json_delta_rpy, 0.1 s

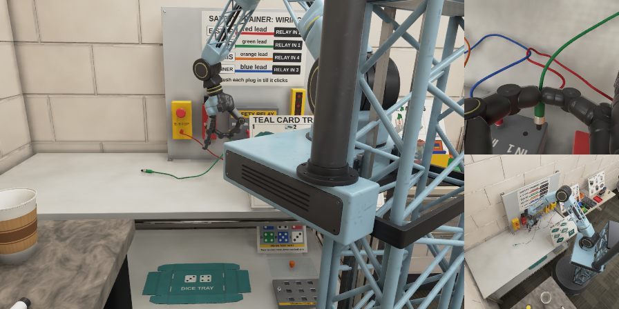R 696 -153 141, -15 -27 -95, 55 78 -31, 0, tips 0 -13 158, 30 104 173, 0 8 161, -30 94 176. Camera -358 591 474, 77 -56 -30, -58 -81 1

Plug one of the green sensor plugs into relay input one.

{"arm": {"position": {"x": -0.3, "y": -11.0, "z": -3.9}, "rotation": {"roll": -1.4, "pitch": 0.8, "yaw": 1.1}}}
